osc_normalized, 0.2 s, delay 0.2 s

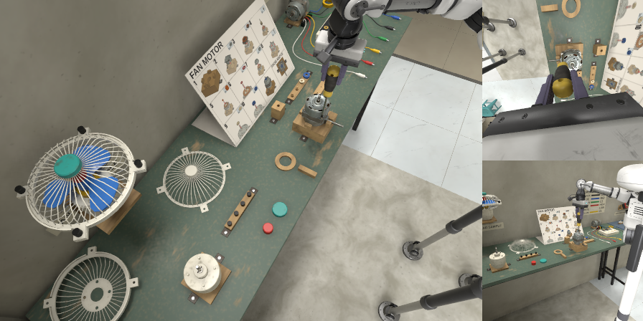R 719 -32 274, 0 0 -100, 99 14 0, 31. Base. Camera 563 596 913, 31 -39 -87, -84 -53 -6

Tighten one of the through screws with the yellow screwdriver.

[0.003, 0.001, 0.001, -0.001, 0.012, 0.715, 0.61, 0.000, 0.000, 0.000]
